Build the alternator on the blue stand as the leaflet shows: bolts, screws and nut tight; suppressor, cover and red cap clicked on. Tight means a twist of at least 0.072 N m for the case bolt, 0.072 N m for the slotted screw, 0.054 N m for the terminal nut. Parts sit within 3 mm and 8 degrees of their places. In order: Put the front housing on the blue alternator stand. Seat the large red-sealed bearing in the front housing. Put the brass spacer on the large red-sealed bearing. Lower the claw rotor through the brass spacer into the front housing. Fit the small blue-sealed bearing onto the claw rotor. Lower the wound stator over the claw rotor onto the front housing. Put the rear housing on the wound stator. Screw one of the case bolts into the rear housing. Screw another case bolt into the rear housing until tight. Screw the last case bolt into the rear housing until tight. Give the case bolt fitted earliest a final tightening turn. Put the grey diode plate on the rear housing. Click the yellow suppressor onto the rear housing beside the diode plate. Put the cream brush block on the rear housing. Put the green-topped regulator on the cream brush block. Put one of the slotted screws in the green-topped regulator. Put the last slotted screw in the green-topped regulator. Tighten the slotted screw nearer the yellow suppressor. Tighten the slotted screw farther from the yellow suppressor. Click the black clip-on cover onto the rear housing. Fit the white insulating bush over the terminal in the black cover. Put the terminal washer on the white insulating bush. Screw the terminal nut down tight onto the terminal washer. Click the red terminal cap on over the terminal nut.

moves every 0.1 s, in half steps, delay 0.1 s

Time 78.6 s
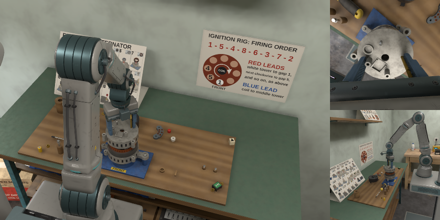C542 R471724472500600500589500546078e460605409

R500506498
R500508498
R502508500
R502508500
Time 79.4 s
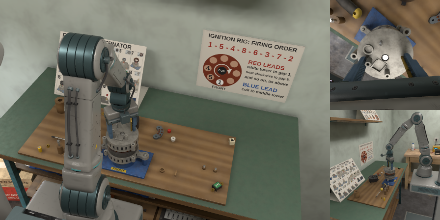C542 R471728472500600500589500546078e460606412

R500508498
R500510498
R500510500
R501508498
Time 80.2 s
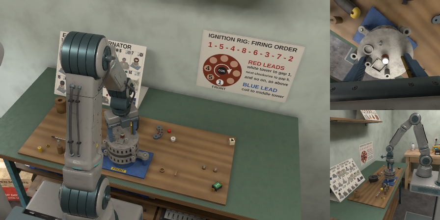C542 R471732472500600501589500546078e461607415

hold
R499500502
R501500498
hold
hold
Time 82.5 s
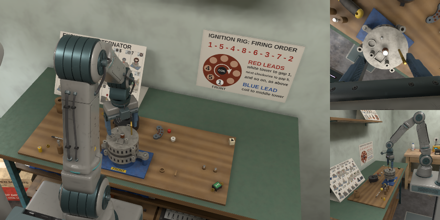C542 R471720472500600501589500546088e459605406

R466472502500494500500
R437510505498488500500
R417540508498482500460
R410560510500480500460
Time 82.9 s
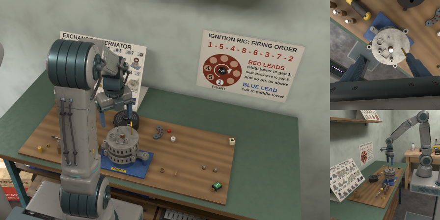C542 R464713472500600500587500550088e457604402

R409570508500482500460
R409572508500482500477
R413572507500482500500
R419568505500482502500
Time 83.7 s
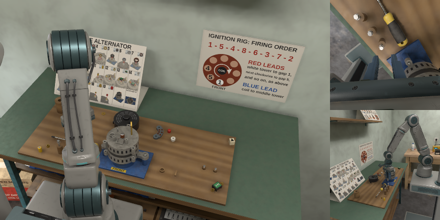C542 R431740475500600500572500569025e449611425

R496518501
hold
hold
hold
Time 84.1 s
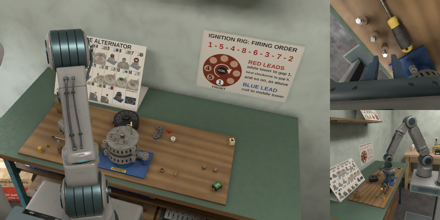C542 R429745475500600500571500571025e447613429

hold
R500516500500498502500
R500532500500494502500
R502532500
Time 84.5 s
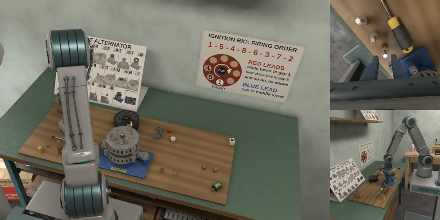C542 R429747475500600501570500571025e447614430

R502520500
R501510498
R500504500
hold
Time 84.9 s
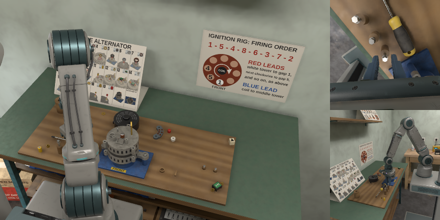C542 R429751475499600501569500572025e447616434

R500498500500500500475
hold
hold
hold
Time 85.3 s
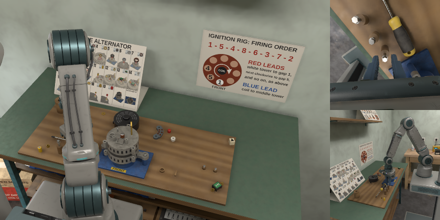C542 R429751475499600501569500572025e447616434

hold
hold
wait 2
R500480500
R500460500
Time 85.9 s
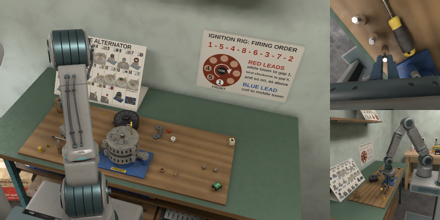C542 R429751475499600501569500572009e447616434

R500446500
R502444500500498500500
R512436497498488500500
R529430491498476500500
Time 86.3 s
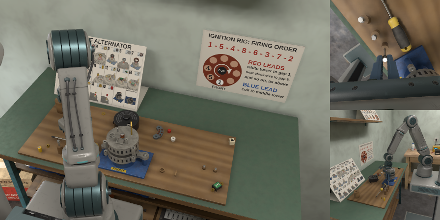C542 R429741475499600501569500573009e449612426

R552424483500458500500
R569420477500442498500
R577418477500434498500
R579422477500432500500
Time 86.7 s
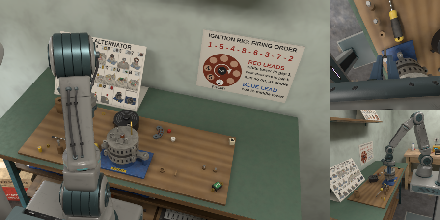C542 R439726472500600500546500589009e454606411

R575434478500434500500
R571448479500438498500
R559464481500448498500
R552478485498454500500
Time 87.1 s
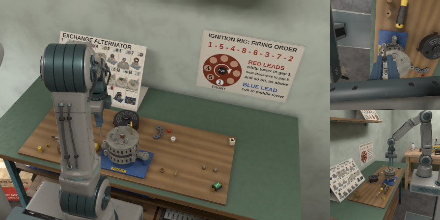C542 R454712468500600501502499600009e456603395

R559492481498446500500
R575500478500434498500
R585504475501428498500
R584506473500428500500
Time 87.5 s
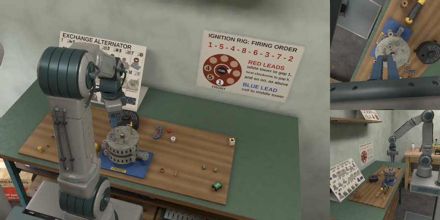C542 R467709464500600500463500593009e456602391

R567518479500442500500
R544528487500460500500
R521528493500480498500
R507522496500492498500
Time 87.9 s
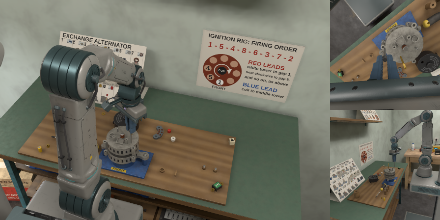C542 R481712460500600500429499570009e458603393

R500512500
hold
hold
hold
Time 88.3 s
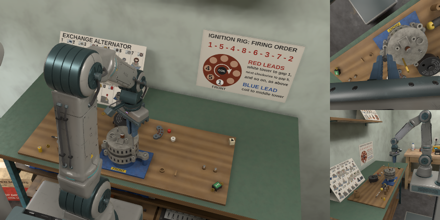C542 R482715460500600500426500568009e459603395

hold
R500502500
R500504500
R500506500
R500510500
R500512500
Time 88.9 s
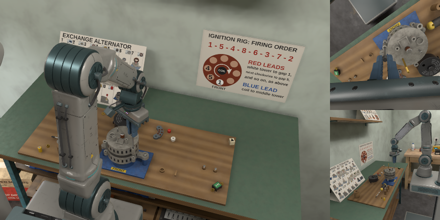C542 R482716460500600500427500568009e459603395

R500512500
R500512500
R500512498
R500512500
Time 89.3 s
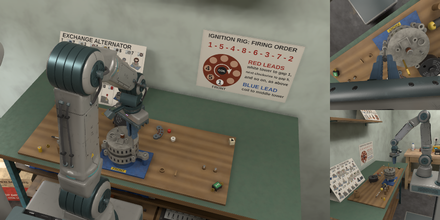C542 R482718460500600500427500568009e460603397

R500512500
R500512500
R500512500
R500512500
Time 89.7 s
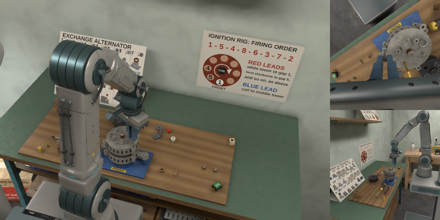C542 R482721460500600500427500568009e460603399

R500512500
R500512500
R500510500
R500512500
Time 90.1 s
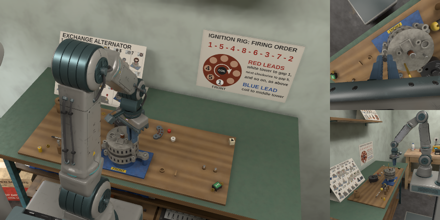C542 R482724460500600500427500568009e461604401

R500512500
R500512500
R500512500
R500512498
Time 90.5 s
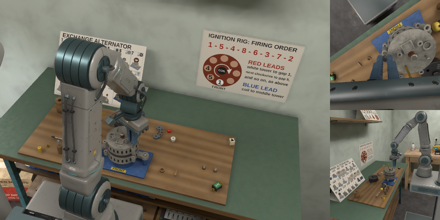C542 R482726460500600500427500568009e462604403

R500512500
R500512500
R500512500
R502512500
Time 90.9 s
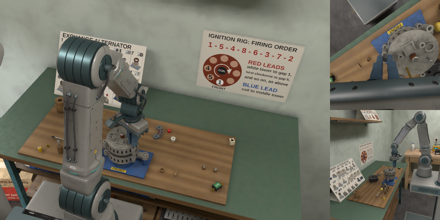C542 R482729460500600500427500568009e463604405

R500510500
R500512500
R500510500
hold
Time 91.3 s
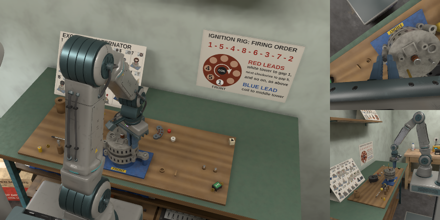C542 R482731460500600500427500568009e463605407

R500500500
hold
hold
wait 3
R500500500500544500500
